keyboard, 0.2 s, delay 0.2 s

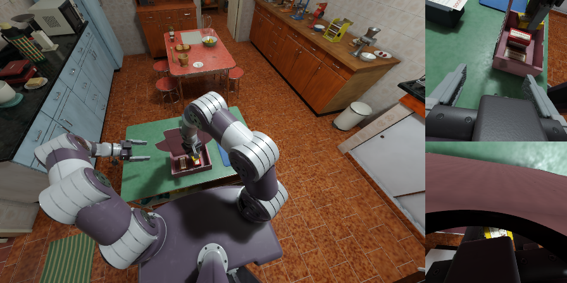R -108 733 389, 1 100 0, 84 -1 55, 44. L -366 681 382, 76 57 31, 39 -1 -92, 94. Base. Camera 851, 0 84 54, 100 0 0

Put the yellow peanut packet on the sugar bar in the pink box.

R> a21 s4 e5 x4
